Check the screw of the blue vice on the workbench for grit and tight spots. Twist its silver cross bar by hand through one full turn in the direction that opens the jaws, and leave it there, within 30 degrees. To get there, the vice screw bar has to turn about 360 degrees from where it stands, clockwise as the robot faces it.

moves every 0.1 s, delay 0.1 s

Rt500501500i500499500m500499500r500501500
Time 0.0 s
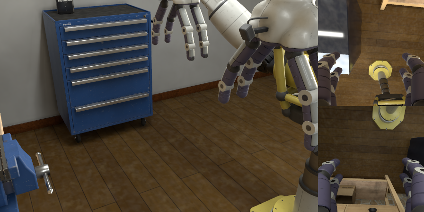C525 R516579545500600500553500415202t529383735i529616735m471616735r471384735e536530656 L559576406500600500447500585202t529617735i529383735m471383735r471617735e674521409

R498500497500499501500t500512500i500488500m500488500r500512500
R496501493500497503500
R493503484500494506500t500510499i500489499m500489499r500511499
R489505475500490510500t500506499i500490499m500490499r500510499
R483507466501486514500t500505500i500489500m500489500r500511500e501491478
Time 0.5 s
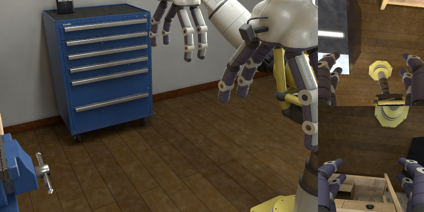C525 R514580540495600500558503418180t529397734i529602735m471602735r471398735e536529653 L559576406500600500447500585202t529617735i529383735m471383735r471617735e674521409

R479508460501483517500t500506500i500488500m500488500r500512500e502490474
R478509455501482518500t500508500i500488500m500488500r500512500e501492474
R476511452501480520500t500508500i500488500m500488500r500512500e499495474
R475511450501479521500t500508500i500488500m500488500r500512500e499496474
R476511451501479521500t500508500i500488500m500488500r500512500e499497477
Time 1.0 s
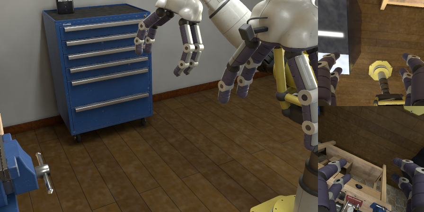C525 R501584518466594497577526441150t529408734i529584734m471584734r471416734e536525638 L559577406500600500447500585202t529617735i529383735m471383735r471617735e674521409

R475511451502479521500t500509500i500488500m500488500r500512500e498499478
R475512451502479521500t500510500i500488500m500488500r500512500e497501479
R475512451502479521500t500510500i500488500m500488500r500512500e497502480
R475512451502480521500t500510500i500488500m500488500r500512500e496503480
R476513451502480521500t500510500i500488500m500488500r500512500e495505480
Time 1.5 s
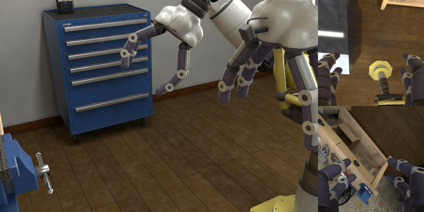C525 R487590492439578486578556474117t529423734i529565734m471565734r471435734e535525623 L559577406500600500447500585202t529617735i529383735m471383735r471617735e674521409

R475515451503481521500t500510500i500488500m500488500r500512500e494507479
R475515452503482521500t500512500i500488500m500488500r500512500e494508479
R475515451503482521500t500512500i500488500m500488500r500512500e493510477
R476515452502483520500t500512500i500488500m500488500r500512500e493511477
R476516451502484520500t500512500i500488500m500488500r500512500e492513474
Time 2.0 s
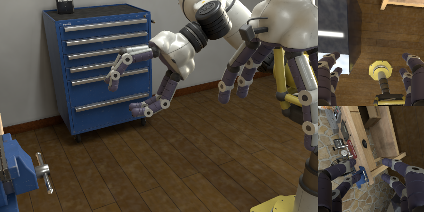C525 R473596466423555469558582502081t529441734i529547735m471547735r471453735e533528609 L559576406500600500447500585202t529617735i529383735m471383735r471617735e674521409

R477517452501486520500t500512500i500488500m500488500r500512500e491516471
R477517452500487520500t500512500i500488500m500488500r500512500e490520469
R478519452499489520500t500512500i500489500m500489500r500511500e489524465
R477521451498491520500t500512500i500495500m500495500r500505500e489529460
R480521452496494518500t500512500i500496500m500496500r500504500e490534456
